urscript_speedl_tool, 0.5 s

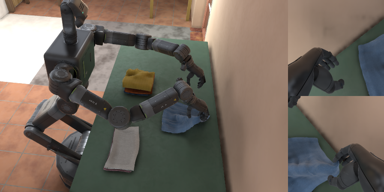R 281 937 866, -4 100 -1, 98 4 18, 40, tips 15 19 124, 21 71 125, 4 76 126, -12 75 122, -28 77 109. L 310 938 1106, -4 100 0, -98 -4 17, 40, tips 15 -19 124, 21 -74 125, 4 -75 125, -12 -74 121, -28 -76 109. Base. Camera 1878, 1 68 73, 100 -2 0

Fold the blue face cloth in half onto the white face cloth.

speedl(in_tool([0.023, -0.090, -0.061, 0.17, 0.02, 0.45]), a=5) # right
rq_move(147) # right
set_thumb([0.000, 0.000, 0.000]) # right
set_index([-0.002, 0.005, 0.002]) # right
set_middle([0.000, -0.003, -0.002]) # right
set_ring([0.000, 0.000, 0.000]) # right
set_little([0.000, 0.000, 0.000]) # right
speedl(in_tool([-0.008, 0.093, -0.061, -0.16, 0.01, -0.08]), a=5) # left
rq_move(147) # left
set_thumb([0.000, 0.000, 0.000]) # left
set_index([0.000, 0.000, 0.000]) # left
set_middle([0.000, 0.000, 0.000]) # left
set_ring([0.000, 0.000, 0.000]) # left
set_little([0.000, 0.000, 0.000]) # left
set_base([0.000, 0.000, 0.000])
